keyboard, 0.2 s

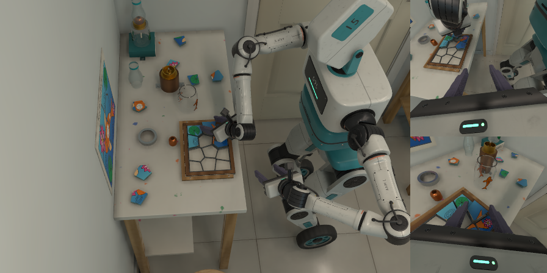R 44 1578 1086, -48 65 59, 77 0 63, 63. L 251 1526 839, -26 65 72, 94 0 35, 65. Base. Camera 2433, 1 84 54, 100 -2 0

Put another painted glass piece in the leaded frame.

R> f4 x10
